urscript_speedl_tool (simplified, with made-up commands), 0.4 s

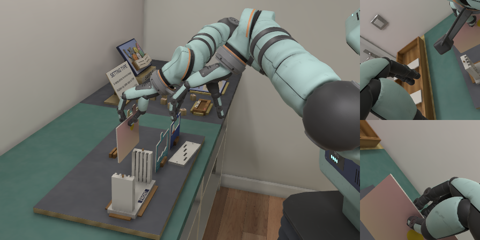R -101 383 867, -19 98 4, -98 -20 9, 0, tips 15 38 102, 21 50 104, 4 47 106. L 54 295 727, 0 100 0, 99 0 15, 81, tips 13 10 103, 18 -89 104, 3 -90 105. Base. Camera 622, 2 39 92, 100 -6 0

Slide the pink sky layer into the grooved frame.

right: speedl(in_tool([0.002, -0.005, 0.007, -0.11, -0.02, -0.07]), a=5)
right: rq_move(255)
right: set_thumb([0.000, 0.000, 0.000])
right: set_index([0.000, 0.000, 0.000])
right: set_middle([0.000, 0.000, 0.000])
left: speedl(in_tool([0.000, 0.000, 0.000, 0.00, 0.00, 0.00]), a=5)
left: rq_move(0)
left: set_thumb([0.000, 0.000, 0.000])
left: set_index([0.000, 0.000, 0.000])
left: set_middle([0.000, 0.000, 0.000])
set_base([0.000, 0.000, 0.000])
